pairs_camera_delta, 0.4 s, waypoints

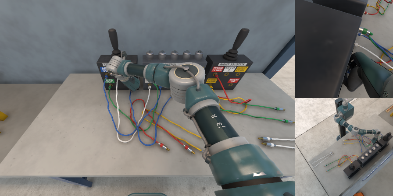R -106 -71 721, -34 29 90, 93 26 27, 0, tips 14 39 104, 18 63 108, 7 45 62, -10 44 56, -22 42 50. Base. Head 0 47. Camera 517, 0 -68 -73

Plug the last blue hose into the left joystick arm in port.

position x=-1 y=+0 z=-1 rotation rx=+0.2 ry=-0.3 rz=-0.3 grip=-1 thumb thumb_x=+5 thumb_y=+16 thumb_z=-11 index index_x=+5 index_y=-23 index_z=-14 middle middle_x=+0 middle_y=+0 middle_z=-1 ring ring_x=+0 ring_y=+0 ring_z=+0 little little_x=+0 little_y=+0 little_z=+0 | base forward=+1 left=+0 turn_left=+0.0
